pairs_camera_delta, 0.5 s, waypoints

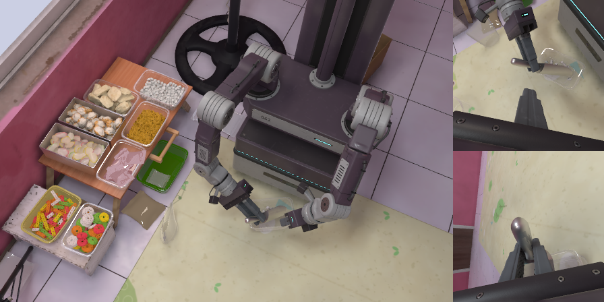R 110 229 1837, 67 71 22, -67 46 58, 17. L 181 219 1693, -42 27 86, 86 -19 48, 0. Camera 1835, 4 -52 -85

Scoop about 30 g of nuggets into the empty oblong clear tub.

R: position x=-19 y=-16 z=+9 rotation rx=-9.2 ry=+10.0 rz=-1.0 grip=-17 | L: position x=+0 y=+0 z=+0 rotation rx=+0.0 ry=+0.1 rz=+0.0
